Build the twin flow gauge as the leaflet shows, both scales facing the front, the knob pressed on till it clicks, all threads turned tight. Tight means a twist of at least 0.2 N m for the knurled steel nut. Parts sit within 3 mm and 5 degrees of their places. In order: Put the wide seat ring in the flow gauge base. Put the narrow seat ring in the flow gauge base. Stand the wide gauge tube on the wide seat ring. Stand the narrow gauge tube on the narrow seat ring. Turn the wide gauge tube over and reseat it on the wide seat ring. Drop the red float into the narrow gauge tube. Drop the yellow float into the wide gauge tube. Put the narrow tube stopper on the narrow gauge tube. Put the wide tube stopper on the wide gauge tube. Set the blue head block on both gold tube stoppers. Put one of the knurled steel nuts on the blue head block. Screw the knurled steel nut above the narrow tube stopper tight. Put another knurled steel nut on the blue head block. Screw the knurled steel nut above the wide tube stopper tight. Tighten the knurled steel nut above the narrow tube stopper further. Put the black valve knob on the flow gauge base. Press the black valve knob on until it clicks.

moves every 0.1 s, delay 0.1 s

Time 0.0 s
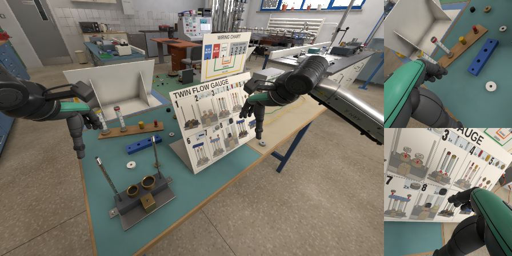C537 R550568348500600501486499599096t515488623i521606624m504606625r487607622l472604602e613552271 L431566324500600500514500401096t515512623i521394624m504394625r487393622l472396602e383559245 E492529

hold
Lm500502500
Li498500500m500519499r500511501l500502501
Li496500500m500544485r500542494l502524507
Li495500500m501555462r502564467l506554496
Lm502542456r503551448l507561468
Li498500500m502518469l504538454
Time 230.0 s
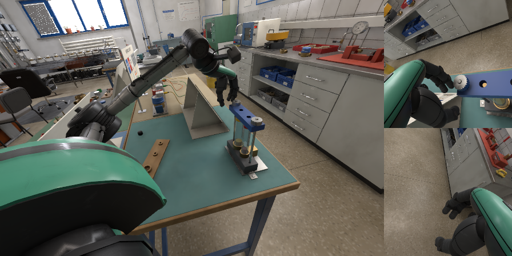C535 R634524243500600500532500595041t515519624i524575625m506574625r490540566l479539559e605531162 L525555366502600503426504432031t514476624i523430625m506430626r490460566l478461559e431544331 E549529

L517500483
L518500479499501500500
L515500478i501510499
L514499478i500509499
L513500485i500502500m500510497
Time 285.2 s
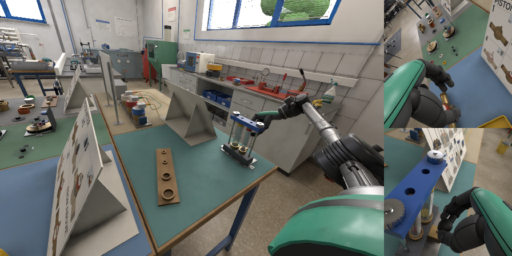C528 R579582399463590478443497582017t515531624i524562625m506563626r490542556l478542551e590547312 L393527287500600500558500419037t515479624i524427626m506427625r490460566l479461559e388514191 E464521

R497517502501500499500
hold
R500500500
hold
hold
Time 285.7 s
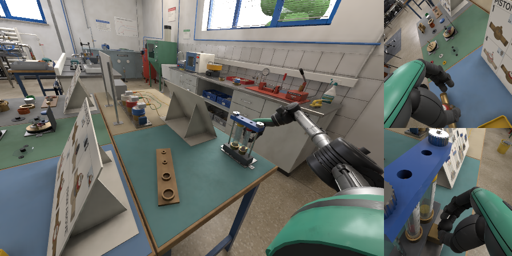C528 R577588400464591478443497582017t514531624i524562625m506563626r490543556l478542551e590549312 L393527287500600500558500419037t515479624i524427626m506427625r490460566l479461559e388514191 E464521

R497504500
R494510500
R494513500
R495513500
R497509500
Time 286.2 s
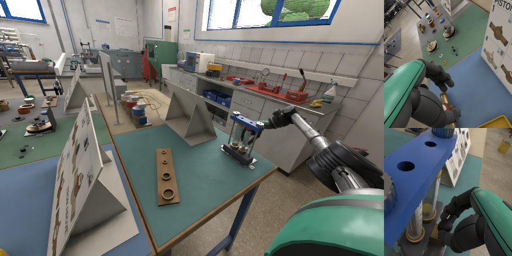C528 R575593400464591478443497582017t514531624i524562625m506563626r490543556l478542551e590551311 L393527287500600500558500419037t515479624i524427626m506427625r490460566l479461559e388514191 E464521

hold
R501500500
hold
hold
R500501500
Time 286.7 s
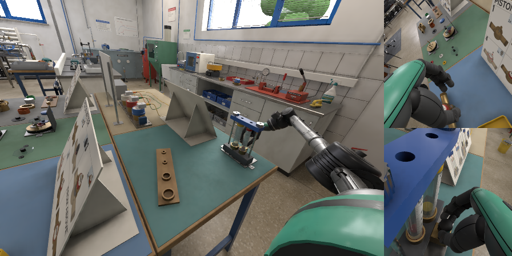C528 R575594400464591478443497582017t514531624i524562625m506563626r490543556l478542551e590552311 L393527287500600500558500419037t515479624i524427626m506427625r490460566l479461559e388514191 E464521

R500503500
R500504500
R500504500
R500505500
R500506500
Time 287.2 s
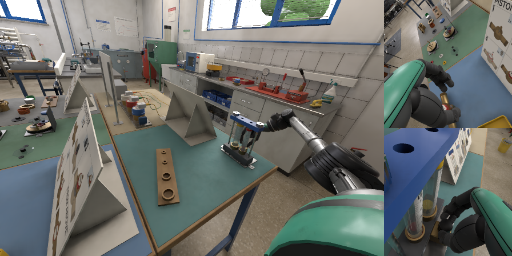C528 R575596400464591478443497582017t514530624i524562625m506563626r490543556l478542551e589552312 L393527287500600500558500419037t515479624i524427626m506427625r490460566l479461559e388514191 E464521

R500506500
R499505500
R499505500
R500507501
R500507501499499500500
